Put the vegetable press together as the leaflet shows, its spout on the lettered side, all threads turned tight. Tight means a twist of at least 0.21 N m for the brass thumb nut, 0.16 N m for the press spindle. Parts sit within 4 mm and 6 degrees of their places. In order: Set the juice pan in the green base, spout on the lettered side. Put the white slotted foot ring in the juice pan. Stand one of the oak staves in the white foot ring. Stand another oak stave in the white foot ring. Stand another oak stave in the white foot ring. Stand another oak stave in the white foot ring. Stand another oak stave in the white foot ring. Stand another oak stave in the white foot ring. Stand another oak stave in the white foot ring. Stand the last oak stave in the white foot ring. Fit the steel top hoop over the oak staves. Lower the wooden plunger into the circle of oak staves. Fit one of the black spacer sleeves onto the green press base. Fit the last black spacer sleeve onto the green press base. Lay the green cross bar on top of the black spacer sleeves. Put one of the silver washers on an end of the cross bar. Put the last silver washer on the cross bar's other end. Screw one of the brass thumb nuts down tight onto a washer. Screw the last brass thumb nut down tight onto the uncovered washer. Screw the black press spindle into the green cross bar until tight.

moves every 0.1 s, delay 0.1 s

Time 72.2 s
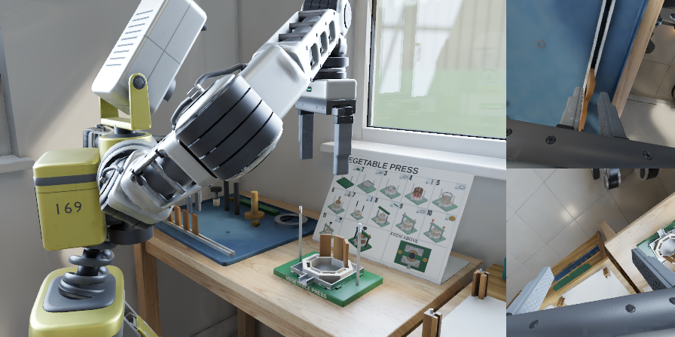C513 R526535411500600500471500596110e493513355 L450611579500600499424500436022e378550576

L499510500
hold
hold
hold
L501500500501500500478
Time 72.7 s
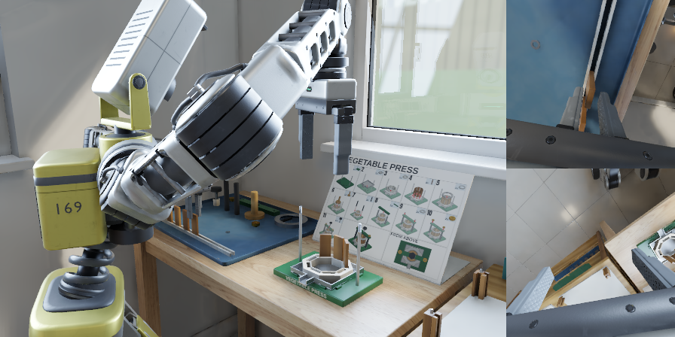C513 R526535411500600500471500596110e493513355 L450615579500600499424500435022e378549576

hold
L500500500
hold
L500495500
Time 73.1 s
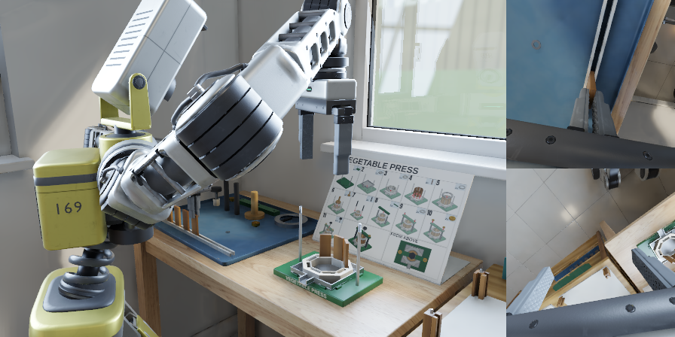C513 R526535411500600500471500596110e493513355 L450615579500600500424500435007e378549577

L500485500
L502478499500501500500e501503500
L506477496500503500500e505504503
L513478492500506500500
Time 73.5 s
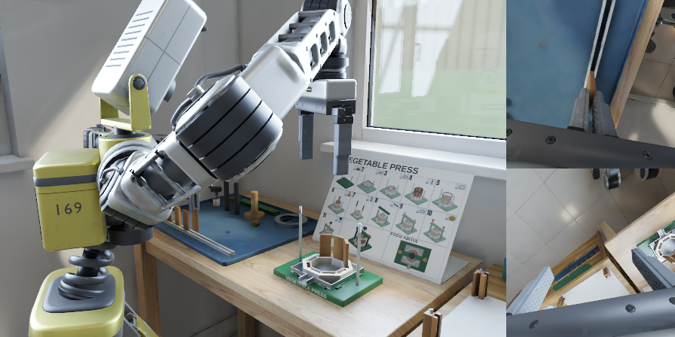C513 R526536411500600500471500596110e493513355 L450608579501600500423501436007e378550576

L521477488500510500500
L529475484500513499500
L534474480501516499500
L537474477501517499500
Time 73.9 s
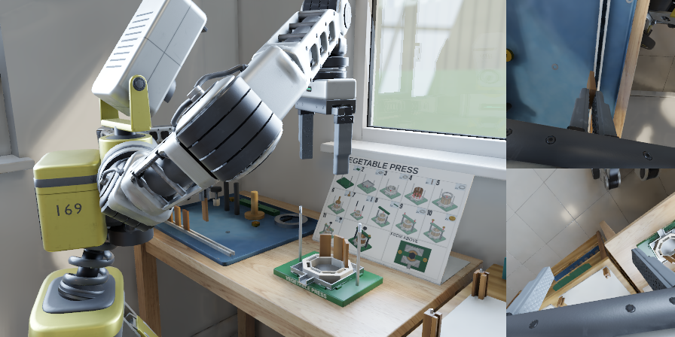C513 R526535411500600500471500596110e493513355 L461597573502600501413502450007e387549582

L537474476501518499500
L537475476501518499500
L536477475502518499500
L536478474502518499500
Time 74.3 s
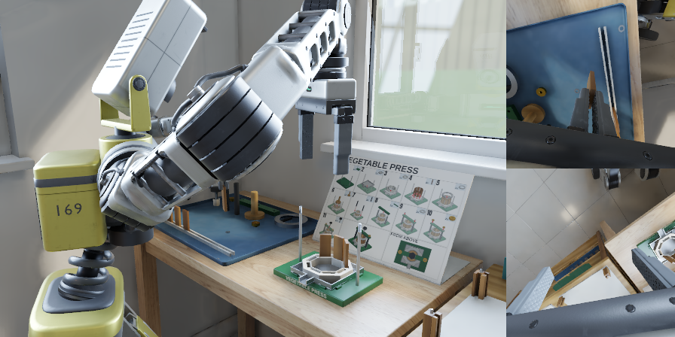C513 R526535411500600500471500596110e493513355 L478586563503600502403503476007e408544589

L536478474501518499500e548481498
L535479473501517499500
L534481473502517499500
L534483472502518499500
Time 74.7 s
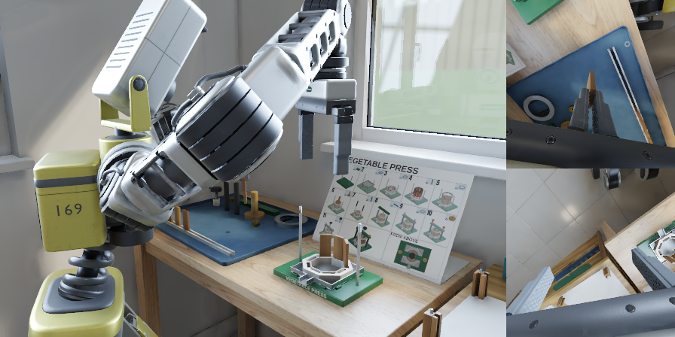C513 R526535411500600500471500596110e493513355 L494576551505600504400504503007e430536589

L534483472502518499500
L533484471502518499500
L532486471502518499500
L532489471502518500500
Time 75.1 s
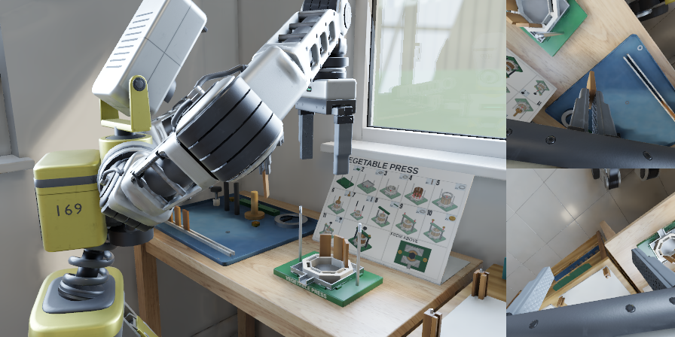C513 R526535411500600500471500596110e493513356 L509569539507600506405505531007e449530583

L532491470502517500500e534488475
L531493469502517499500
L530497468503518499500
L530504469503518500500
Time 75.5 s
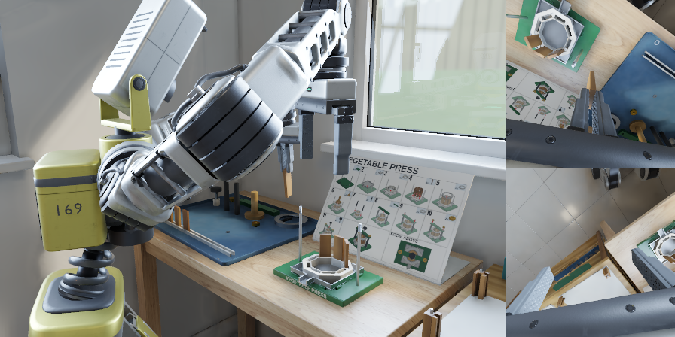C513 R526535411500600500471500596110e493513355 L523565525508599507417503556007e466525572

L528511470502516500500
L523521475502513499500
L516531482502510499500
L509540490500506500500
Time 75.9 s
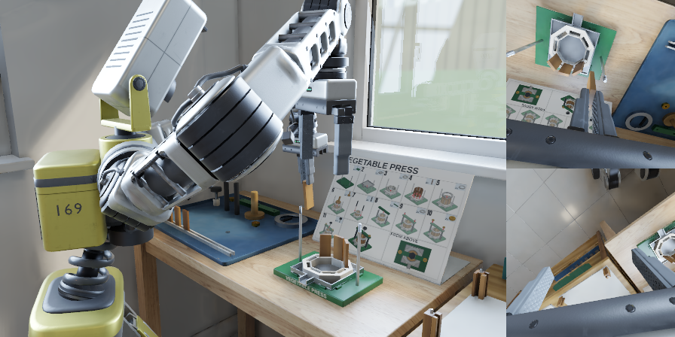C513 R526535411500600500471500596110e493513355 L535572513510599509432500573007e478527560

L503547496
L500548499
L500543500500500499500
L500535500
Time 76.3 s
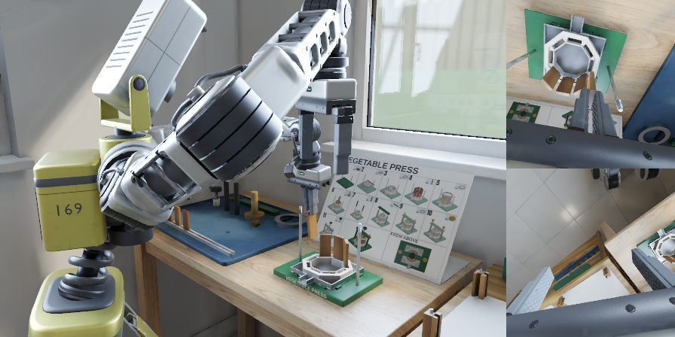C513 R526535411500600500471500596110e493513355 L536592512510599509434500576007e481536559

L500527500
L500517500
hold
L500501500
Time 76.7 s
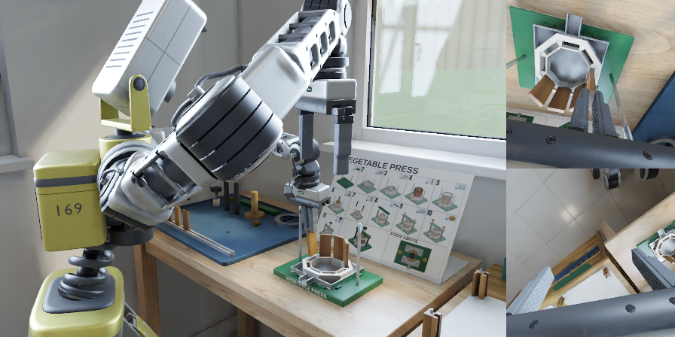C513 R526535411500600500471500596110e493513355 L536602512510599509434500575007e481542559

hold
hold
L500504500501500500500
L501508501
L501508500
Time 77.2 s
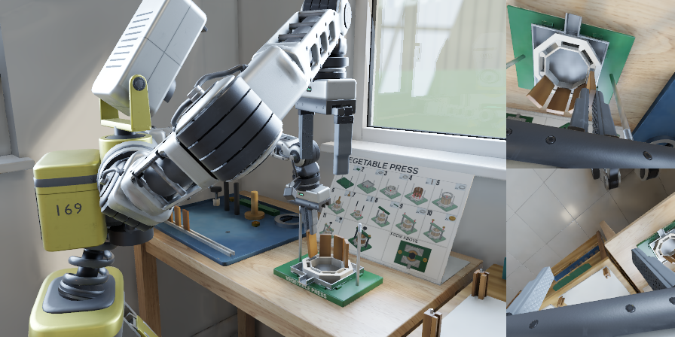C513 R526535411500600500471500596110e493513355 L536604512510599510434500576007e481542559

L500506500
L499504499
L498503499
L500502500499500502500
